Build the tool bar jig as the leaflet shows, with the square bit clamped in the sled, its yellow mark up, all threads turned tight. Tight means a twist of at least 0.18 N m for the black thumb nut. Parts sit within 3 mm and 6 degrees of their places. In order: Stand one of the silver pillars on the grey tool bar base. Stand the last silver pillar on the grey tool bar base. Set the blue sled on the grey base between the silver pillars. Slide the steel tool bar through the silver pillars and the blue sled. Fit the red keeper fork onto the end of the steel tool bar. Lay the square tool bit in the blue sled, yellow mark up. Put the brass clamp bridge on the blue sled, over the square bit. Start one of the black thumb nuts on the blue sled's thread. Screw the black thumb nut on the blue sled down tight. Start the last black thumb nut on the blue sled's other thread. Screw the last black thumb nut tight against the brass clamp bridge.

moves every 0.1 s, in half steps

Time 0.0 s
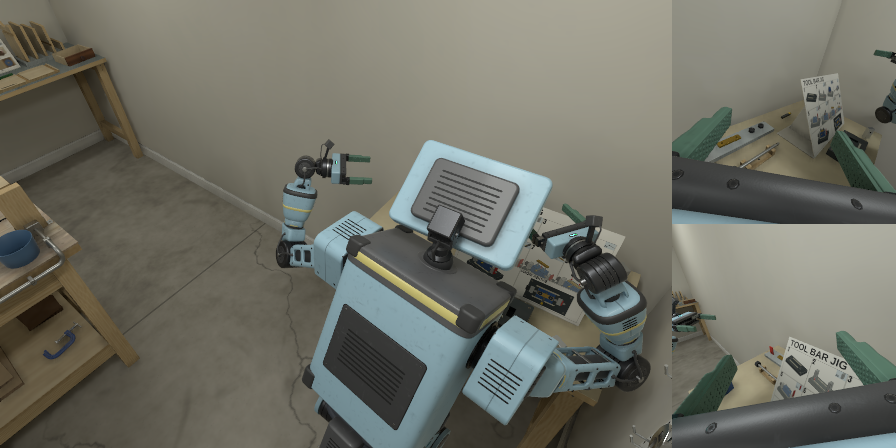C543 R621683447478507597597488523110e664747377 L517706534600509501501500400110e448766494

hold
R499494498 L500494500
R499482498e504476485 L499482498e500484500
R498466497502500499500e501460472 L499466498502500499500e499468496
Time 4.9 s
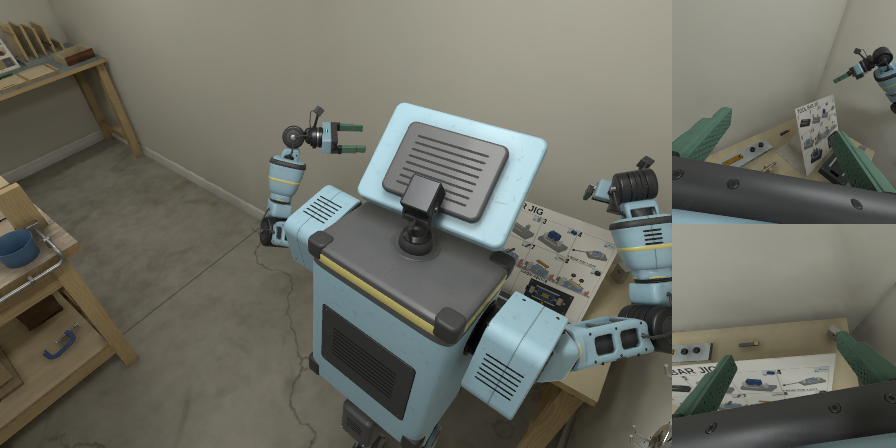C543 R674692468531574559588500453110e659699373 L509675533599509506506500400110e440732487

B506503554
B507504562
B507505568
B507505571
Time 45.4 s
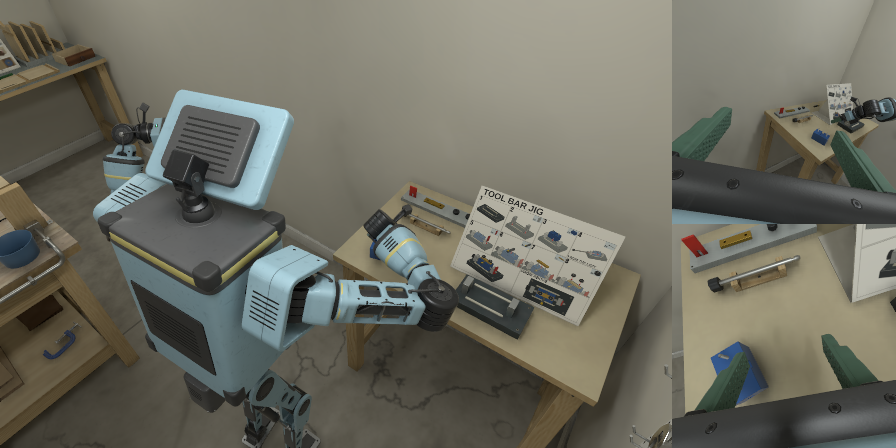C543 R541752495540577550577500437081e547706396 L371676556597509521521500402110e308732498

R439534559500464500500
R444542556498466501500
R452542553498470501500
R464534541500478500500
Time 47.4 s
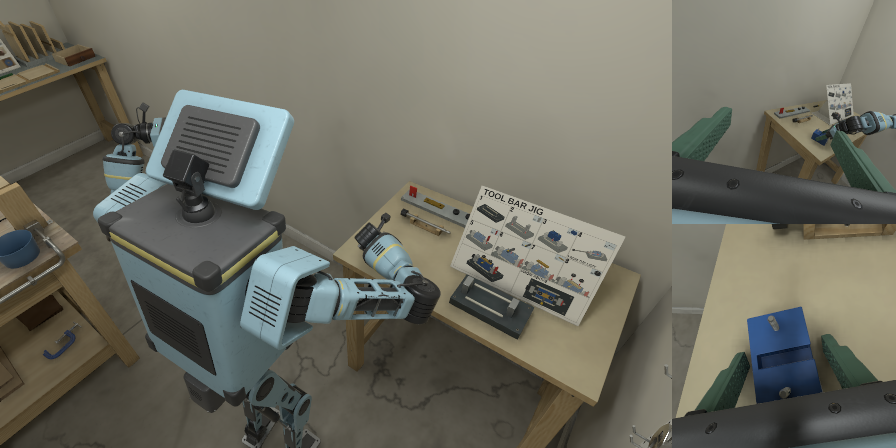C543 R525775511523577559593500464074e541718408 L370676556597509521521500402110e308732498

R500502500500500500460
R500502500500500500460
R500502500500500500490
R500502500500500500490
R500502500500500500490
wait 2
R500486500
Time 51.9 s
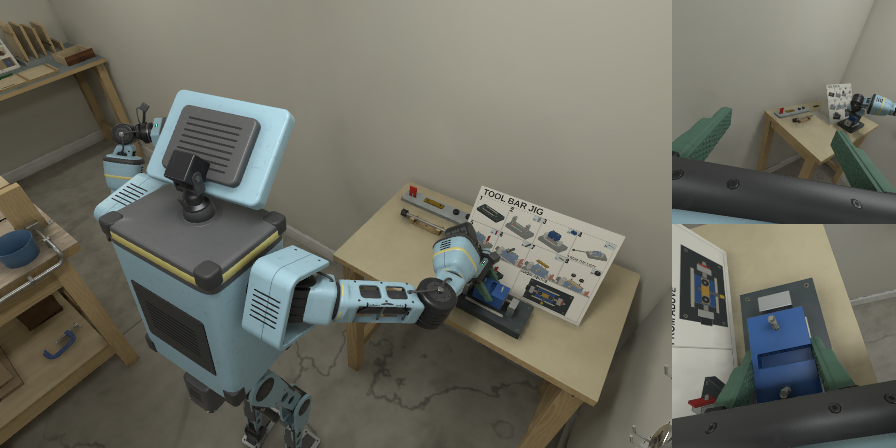C543 R607764446551578462440500420056e547708398 L371675556597509521521500402110e308732498

R499506503
R499506503497500499500
R498506501
R500506500
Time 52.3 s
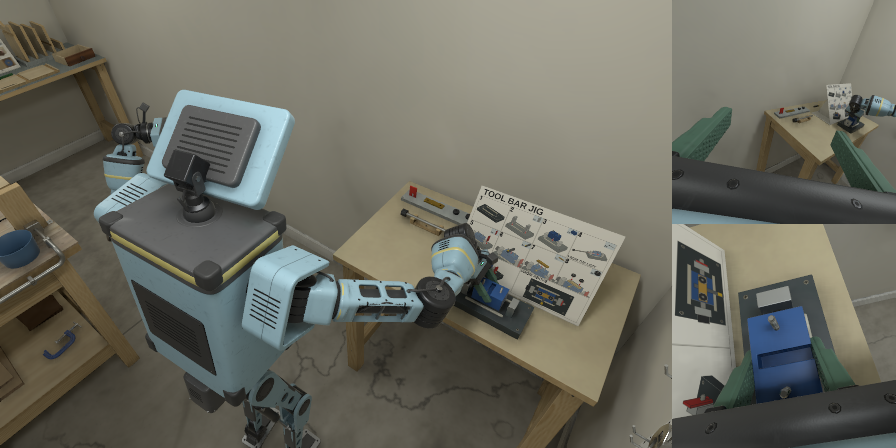C543 R607766446551577461440499420056e547709399 L371676556597509521521500402110e308732498

R500508500
R498508501
R498506501
R500504500
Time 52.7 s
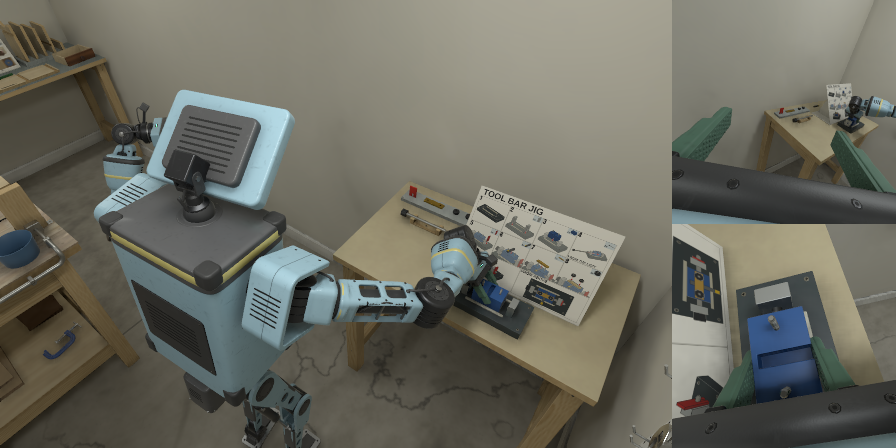C543 R607768446551577461440499420056e546710399 L371676556597509521521500402110e308732498

R500506500
R500504500
hold
R498500501
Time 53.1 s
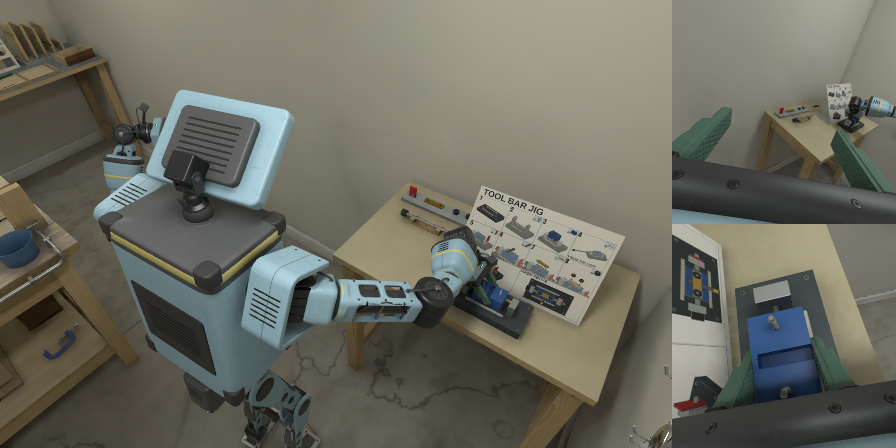C543 R607768446551577461440499420056e546710400 L370676556597509521521500402110e308732498

R498498501
hold
hold
R502500499502500499522
hold
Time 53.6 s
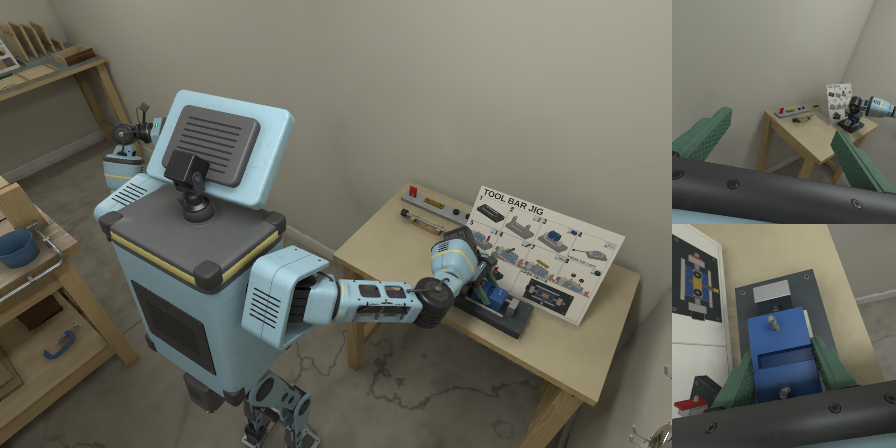C543 R607768446551577462440500420065e546710399 L370676556597509521521500402110e308732498

hold
hold
R496492502
R493478503
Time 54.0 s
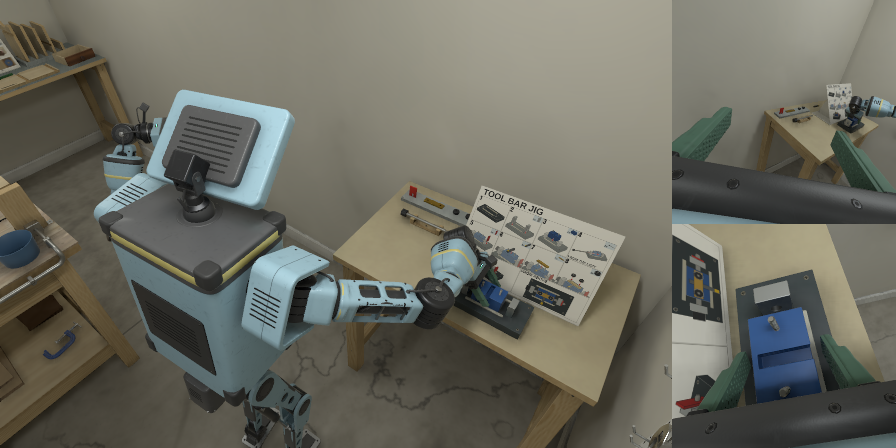C543 R607767446551577462440500420078e546710399 L371676556597509521521500402110e308732498

R490462507500502500500
R485450507498504501500
R471444504497512499500
R451440498496524495500e507468506
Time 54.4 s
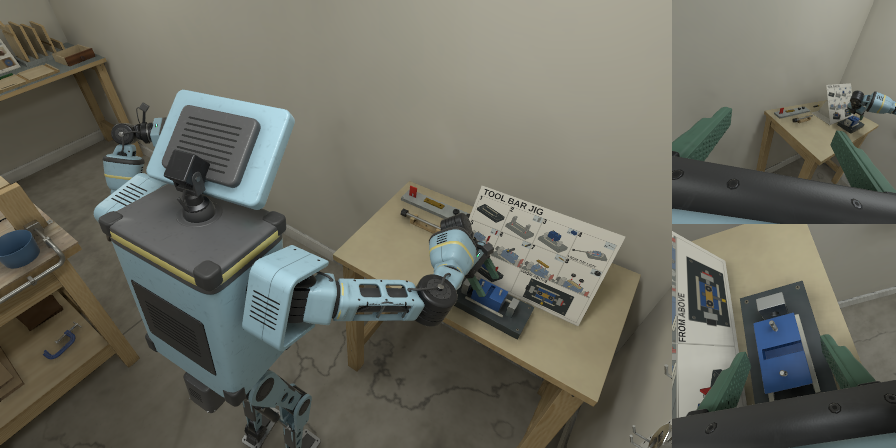C543 R601756447549576457435500424078e547706399 L371676556597509521521500402110e308732498

R429444493496532495460e509456505
R414450489496534495460e509454505
R413464487495530498466e508448507
R426476488495524498500e506440508
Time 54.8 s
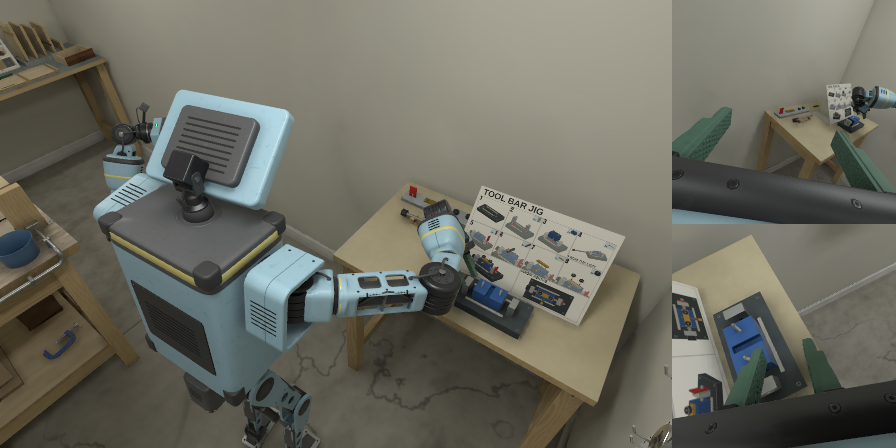C543 R584746445541573445419500441036e549696400 L370676556597508521521500402110e308732498

R445484490497518499500e504446509
R462492493498512501500e503464507
R479498497498506501500e502482505
hold
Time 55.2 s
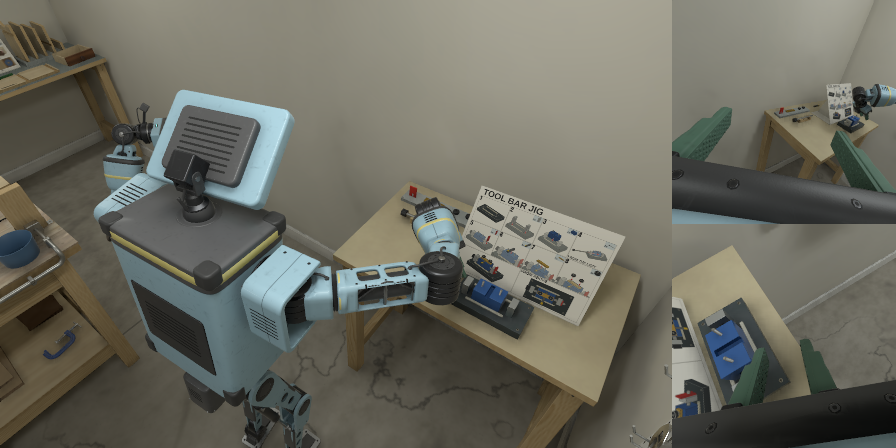C543 R577745443537572441415499447036e550688401 L370676556597509521521500402110e308732498

R500498500
hold
hold
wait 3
R500502500
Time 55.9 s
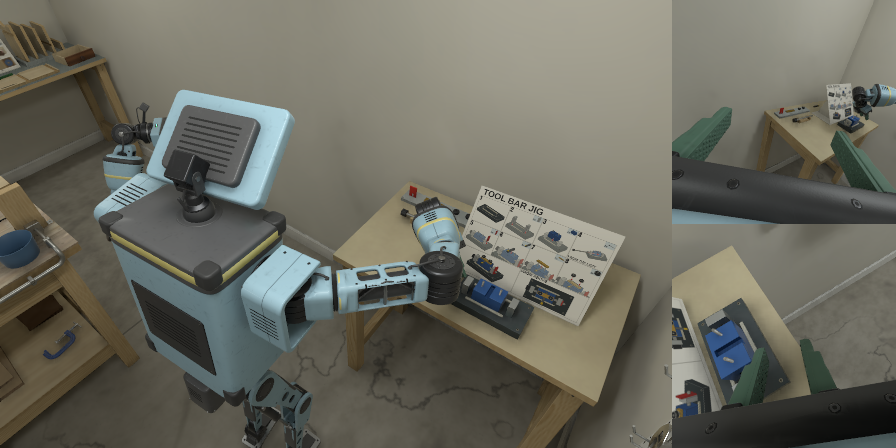C543 R577744443537572441415499447036e550688401 L370676556597509521521500402110e308732498

hold
hold
hold
B501501504
B505502515
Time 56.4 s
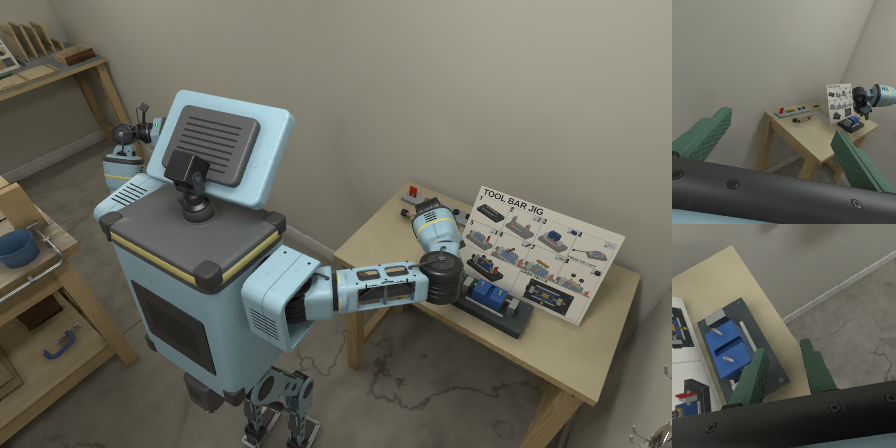C543 R577745444537572441416499446036e550688402 L370675555597509521521500402110e308732498

B511504530
B516507544
B520509556
B523510564
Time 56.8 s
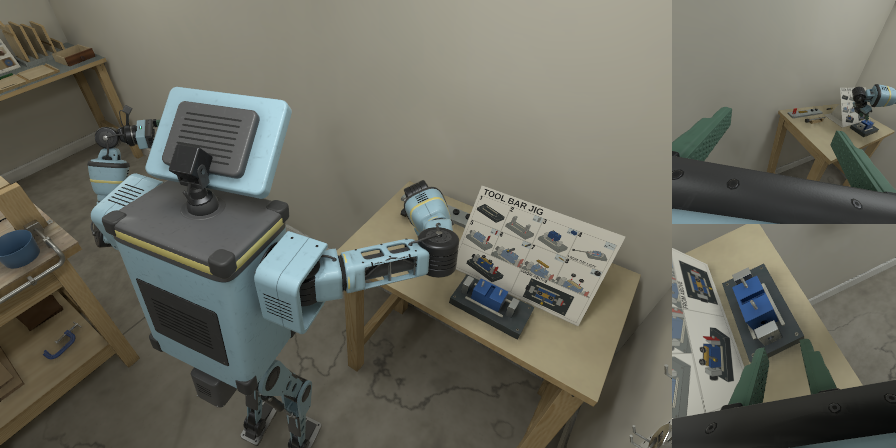C543 R573745471544572446423499436036e552688426 L354675556594509533534500406110e300732491

B524510568
B524510568
B522510564
B519509556
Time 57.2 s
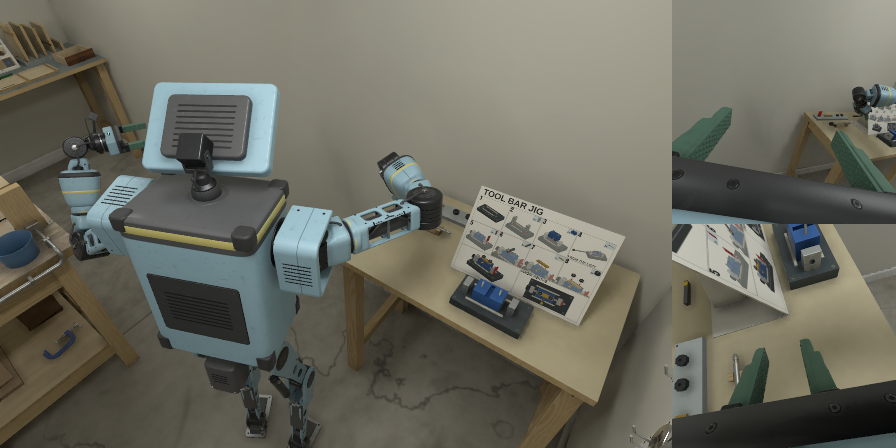C543 R560745515554572456438499422036e549688466 L329676552585509552552500415110e289732477

B516507545
B511504531
B505502516
hold
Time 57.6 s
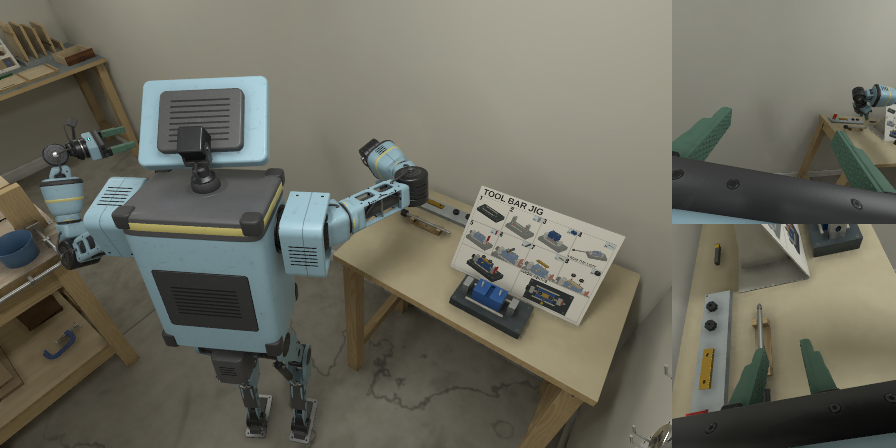C543 R550745535558572462446499416036e544688485 L316676549579509560561500421110e284732470

hold
hold
R500500502
hold
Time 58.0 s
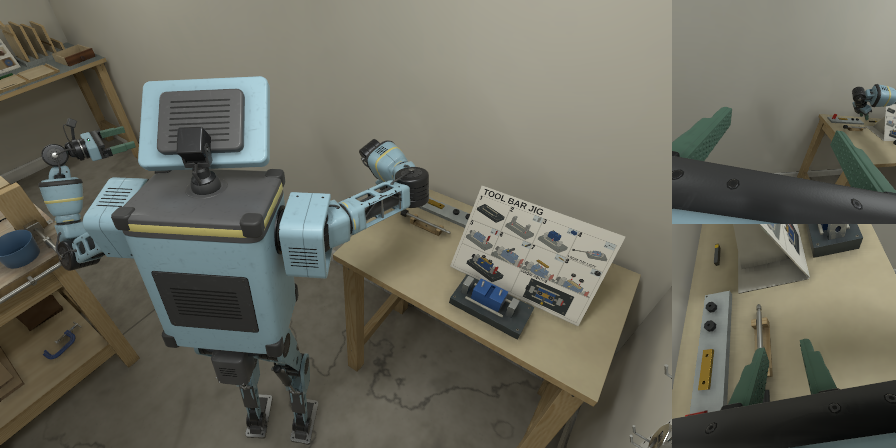C543 R551745534558572462446499416036e545688484 L316676548579509560561500420110e284732470

hold
hold
R510510502e498496502
R522522504e498494504
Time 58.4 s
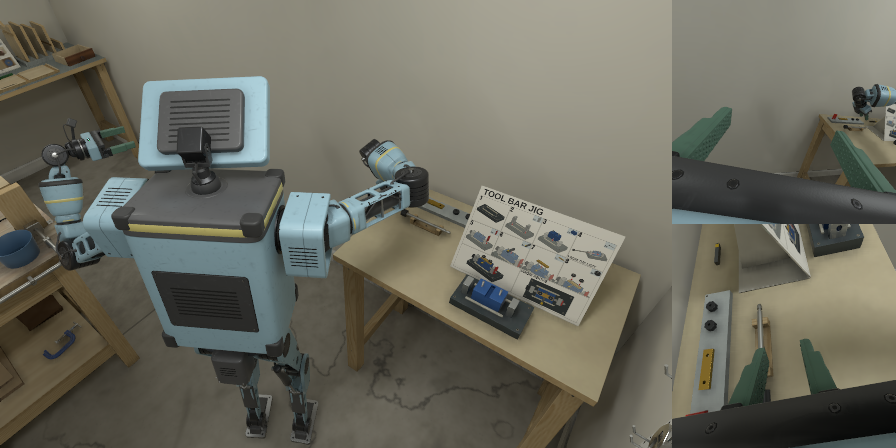C543 R552745535558572462446499416036e544687485 L316675548579508560561500420110e284732470

R536536506500502500500e496502506
R550550508500504498500
R558558511500506498500
R562566509500506498500
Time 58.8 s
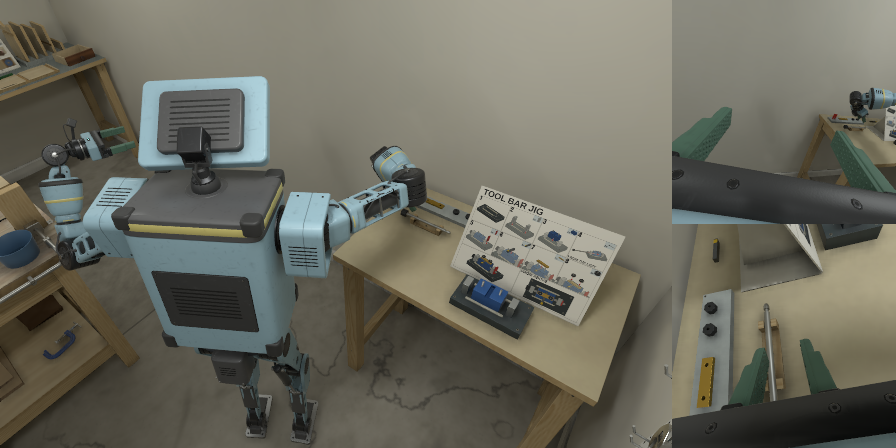C543 R562756537558571460443499418036e543690487 L316675548579509560561500420110e284732470

R556560507500504498500
R546552506502504500500
R532538504502502500500
R518526502
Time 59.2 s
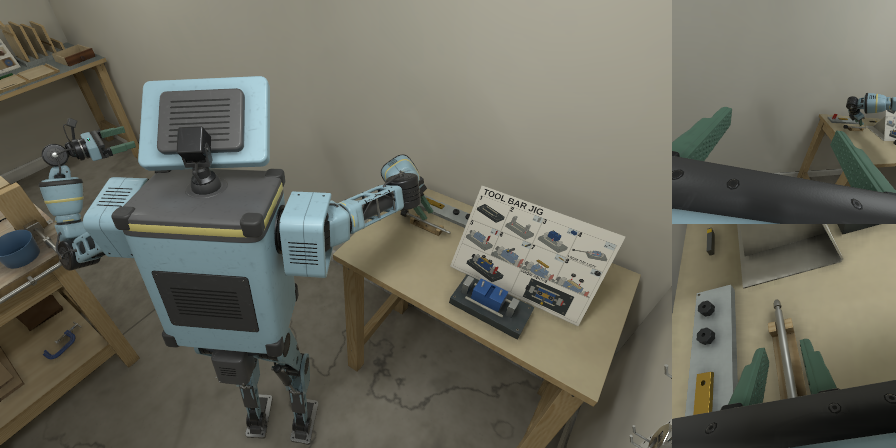C543 R572767538556571458440500420036e539697490 L316676548579509560561500420110e284732470

R508518502500500498500
R502512500
R500506500
hold
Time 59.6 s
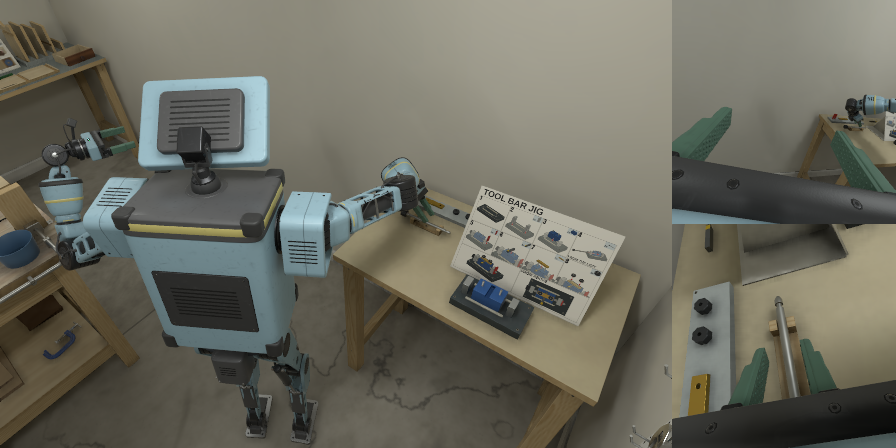C543 R573770538557570458440500420036e538698491 L316676548579509560561500420110e284732470

hold
R502512498500500502500
R504524496
R504530498
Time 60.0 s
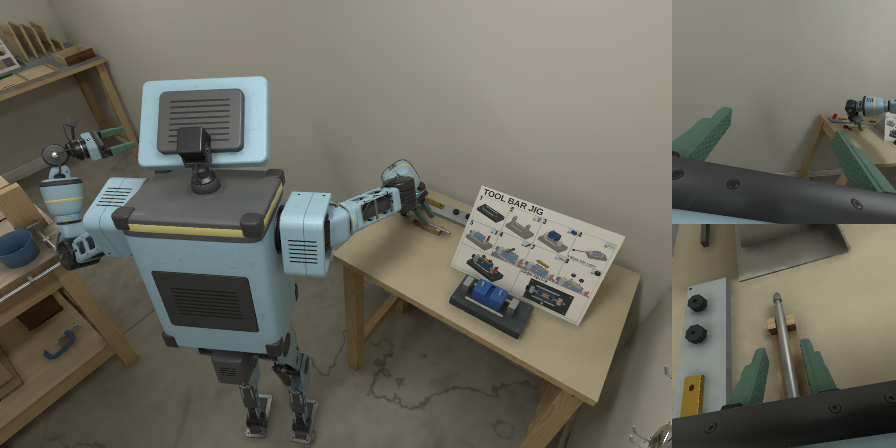C543 R573774537556571458440499420036e538700491 L316676548579509560561500420110e284732470

R502528500
R500520500
R500512498
R500506500
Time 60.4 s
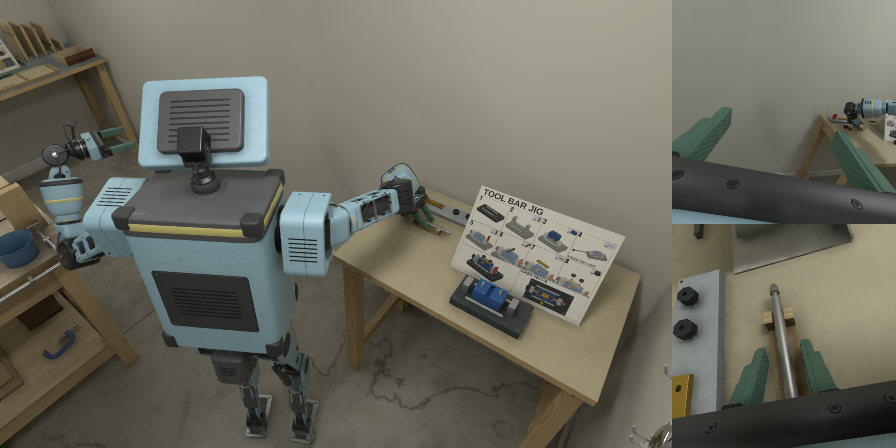C543 R574778537556571458440499420036e536702492 L316676548579509560561500420110e284732470

hold
hold
R500500500500500500464
hold
R500502500
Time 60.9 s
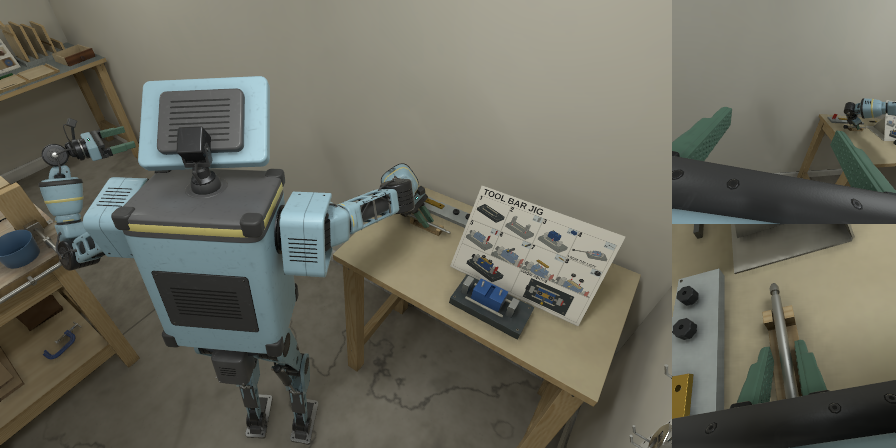C543 R574778537556571458440499420018e536703493 L316676548579509560561500420110e284732470

hold
hold
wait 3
R500490500
R498476498
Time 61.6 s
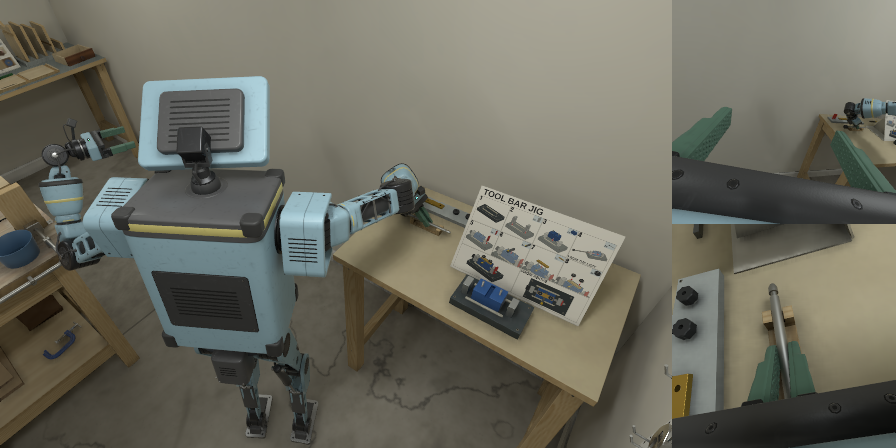C543 R573777537556571458440499420011e536702492 L316676548579509560561500420110e284732470

R494468492
R486472482
R474480462
R463486440
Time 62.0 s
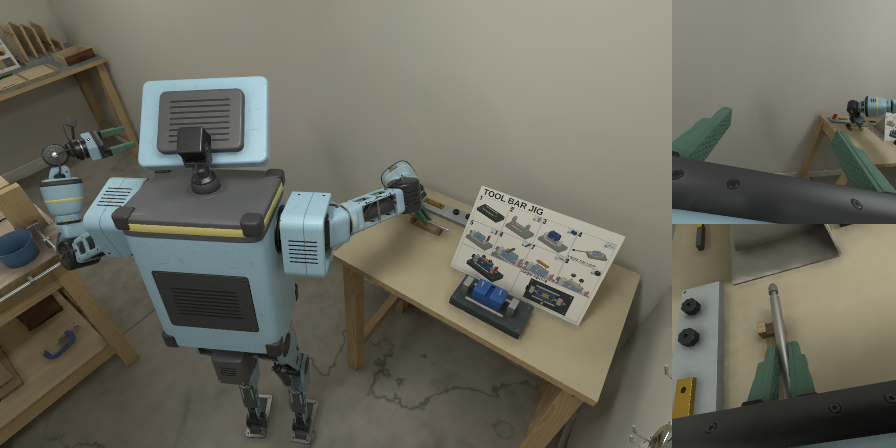C543 R570771533557571458441500420011e542698487 L316675548579509560561500420110e284732470

R459490422
R461494412
R469496406e537484432
R479498404e533484430
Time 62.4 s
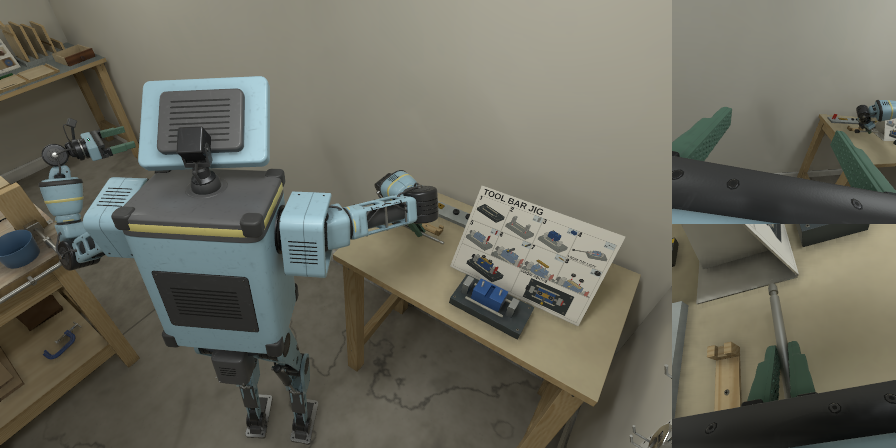C543 R562770514557571458441500419011e551694472 L316675548579508560561500420110e284732470

R493500400e531488424
R505502398
R515502400
R523502404
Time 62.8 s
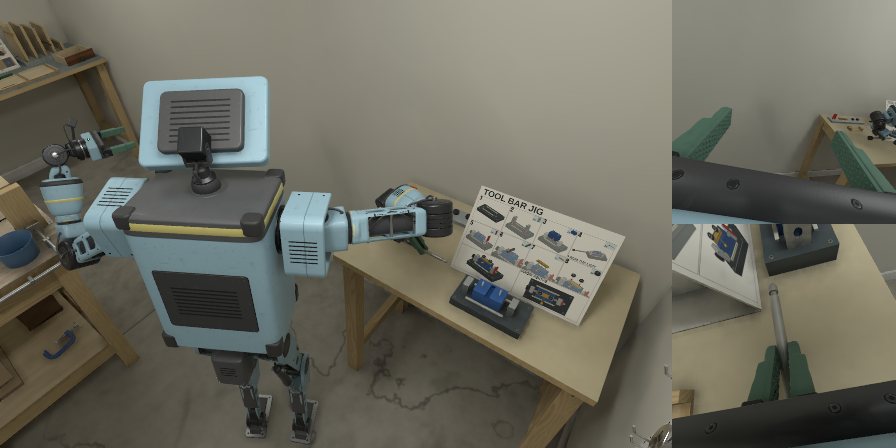C543 R563770493556571458441500420011e557692453 L316675548579508560561500420110e284732470

R527504414498502500500
R527504430
R522504452
R518502470
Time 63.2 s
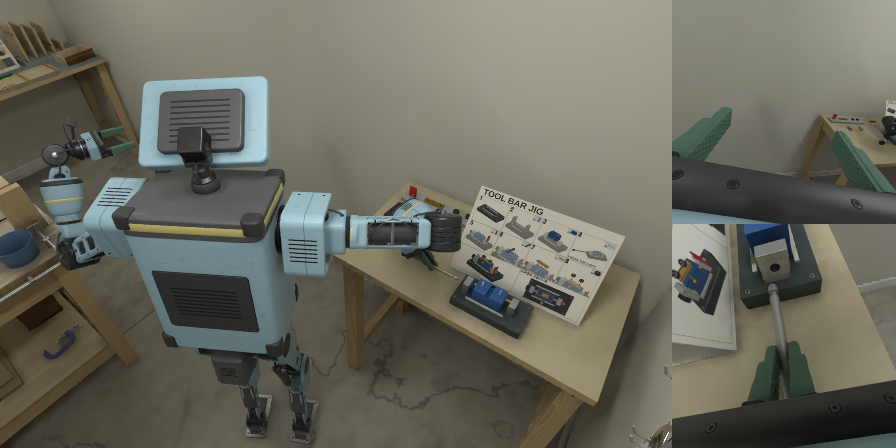C543 R569771477556571457440499420011e559689439 L316675548579509560561500420110e284732470

R514502484
R510502490
hold
hold
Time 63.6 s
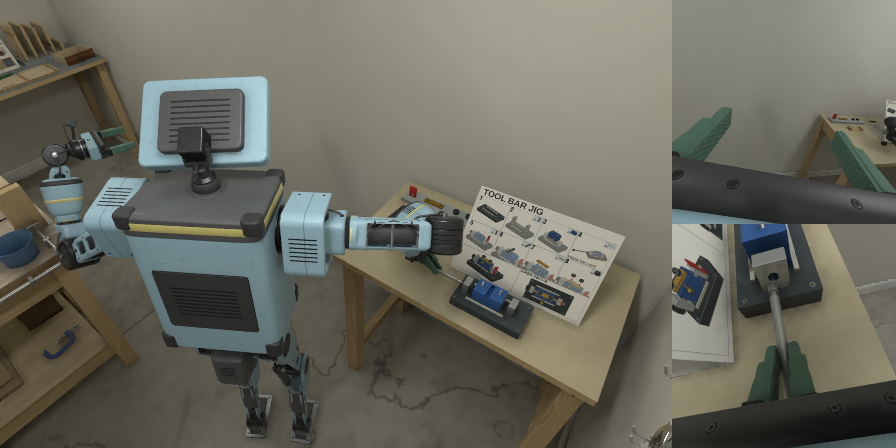C543 R571771474556571457440499420011e559689437 L316676548579509560561500420110e284732470

hold
R500498498
R500496496
R498494494
R498494494
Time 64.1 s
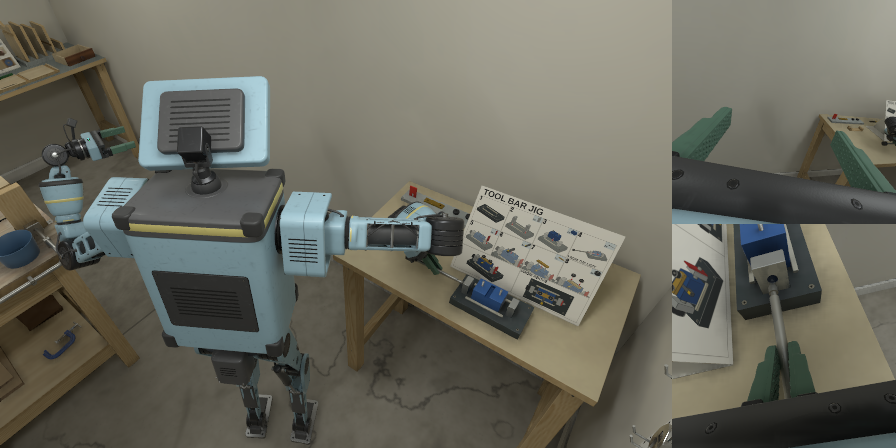C543 R571771474556571457440499420011e559689436 L316676548579509560561500420110e284732470

R502496494
R508498494
R510500494
R508500494
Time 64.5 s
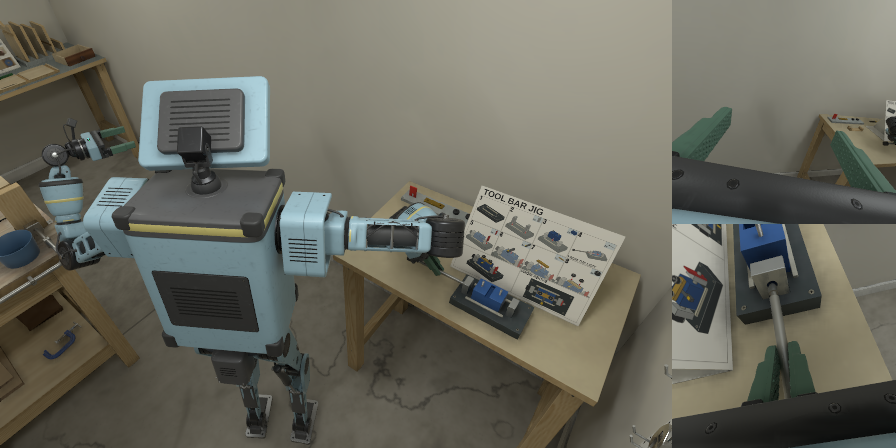C543 R572770472556571457440499420011e559688434 L316676548579509560561500420110e284732470

R508498492
R508498492
R506500496
hold
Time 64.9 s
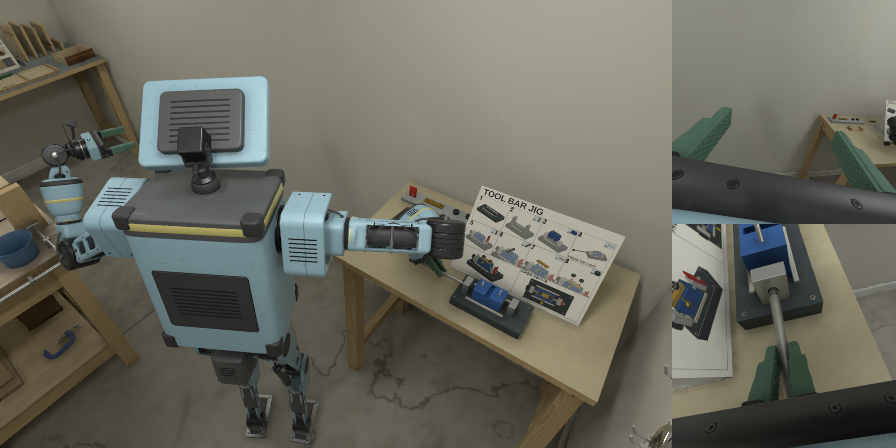C543 R574770471556571457440499420011e559688432 L316675548579509560561500420110e284732470

hold
R508498492
R518498486
R524498482
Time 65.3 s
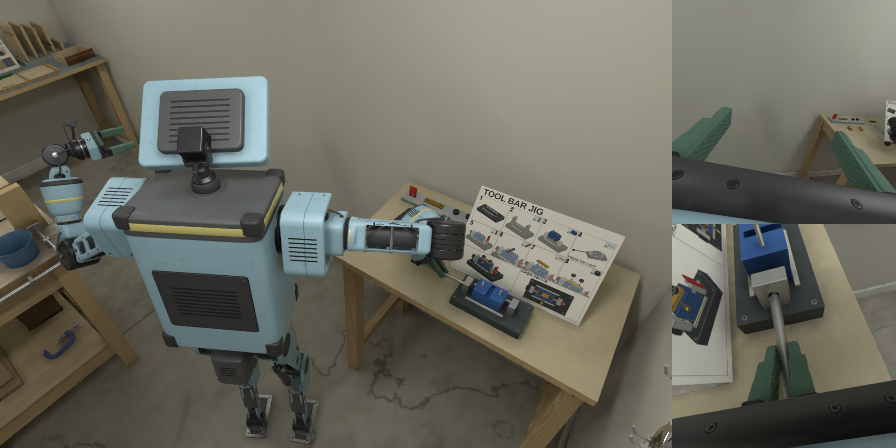C543 R576770469556571457440499420011e559687431 L316676548579509560561500420110e284732470

R524500482
R520500484
R516500486
R520500486
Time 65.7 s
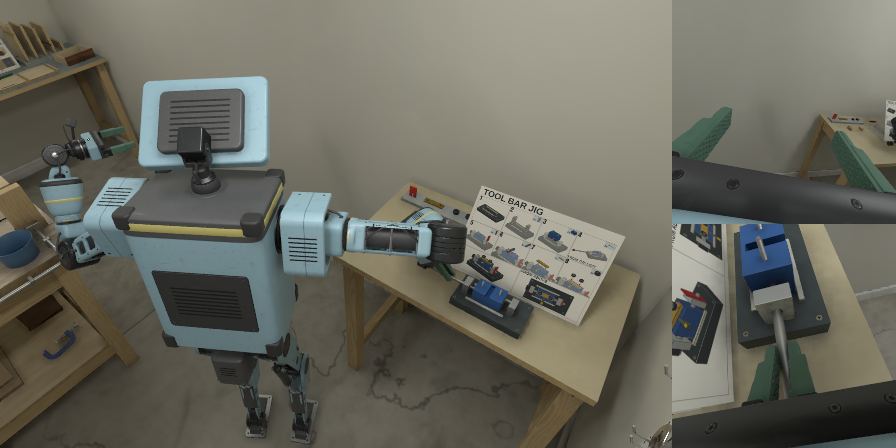C543 R580770466556571457440499420011e558686427 L316676548579509560561500420110e284732470

R522500482
R522500482
R520500484
R516500488
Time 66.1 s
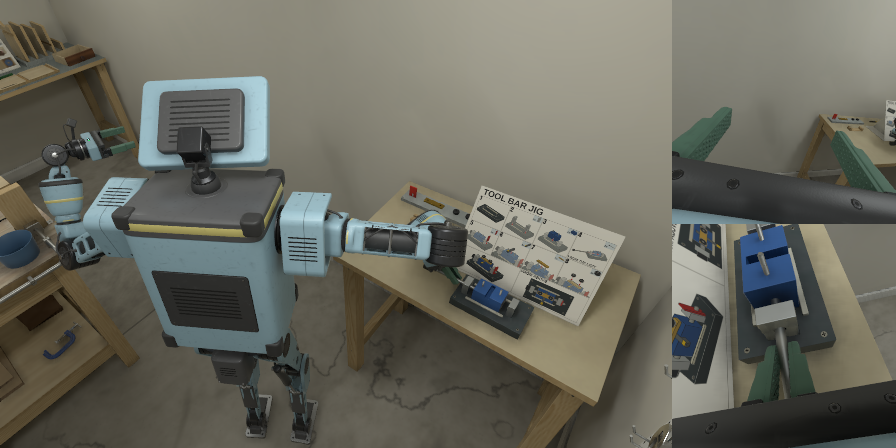C543 R585770463556571457440499420011e558685424 L316676548579509560561500420110e284732470

R512500492
hold
R504502498500500498535
hold
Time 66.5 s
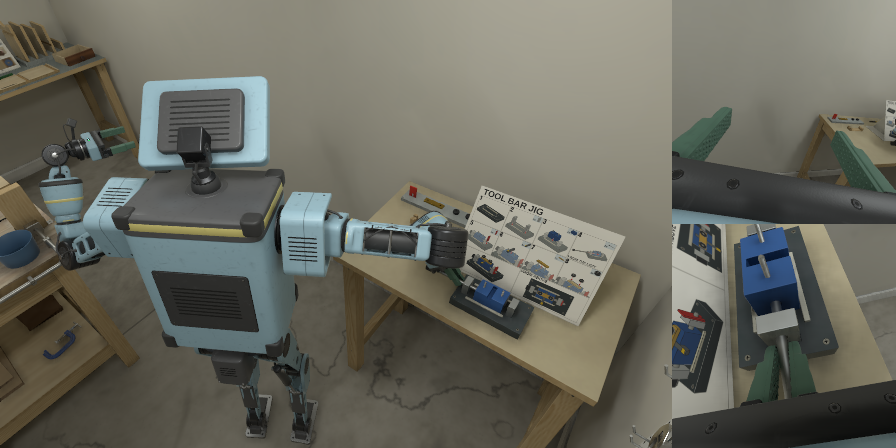C543 R587770461556571457440500420020e558685423 L316676548579509560561500420110e284732470

hold
hold
R496500502
R488500510
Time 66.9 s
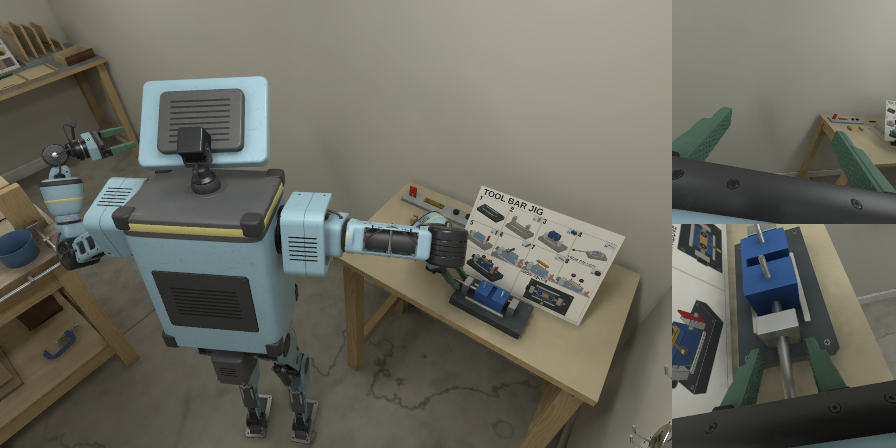C543 R586770462556571457440500420046e558685423 L316676548579509560561500420110e284732470

R476500520
R456500534
R438500547
R427502555
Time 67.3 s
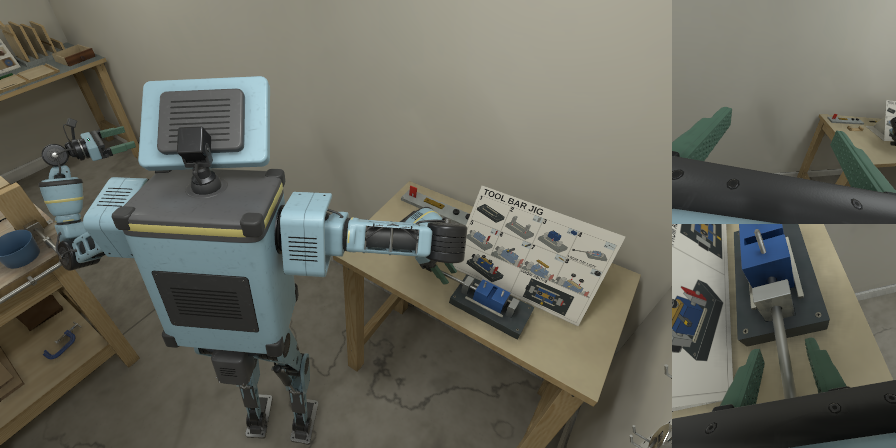C543 R577770468557571458440500420046e558687430 L316675548579509560561500420110e284732470

R423502559
R429502553
R440502545e497510562
R458500534
